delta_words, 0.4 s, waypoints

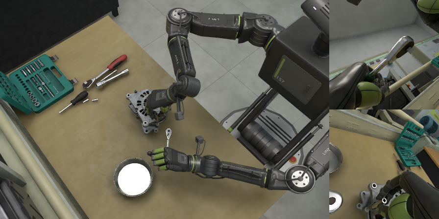R -37 1072 556, -1 100 -1, -99 -1 12, 4, tips 15 39 124, 24 58 125, 6 57 124, -10 40 62, -21 39 56. L -66 1055 371, -94 34 -4, 34 94 -7, 0, tips 26 -67 106, 21 -44 62, 5 -40 64, -10 -36 59, -18 -33 50. Camera 1968, -1 88 47, 100 1 0

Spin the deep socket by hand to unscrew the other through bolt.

R up 1 away 2 tipaway 1 ccw 48 close 4t500506498i499495498m500497500r500501496l500501497 L up 1 away 1 tipaway 0t501483485i499505499m500500499r499498498l502497499
